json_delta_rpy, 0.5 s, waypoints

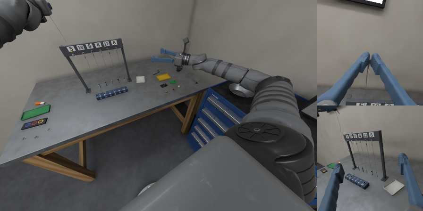R 663 -398 303, 82 57 0, 57 -82 0, 124. L 935 51 531, 99 -16 2, -16 -99 1, 3. Camera 88 -42 566, 58 -36 -73, -53 -85 0

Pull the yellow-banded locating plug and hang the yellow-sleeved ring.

{"right": {"position": {"x": 0.1, "y": -0.2, "z": -0.2}}, "left": {"position": {"x": 16.0, "y": -7.9, "z": -3.2}, "rotation": {"roll": -0.7, "pitch": -6.0, "yaw": -2.0}, "grip": 0.00}}
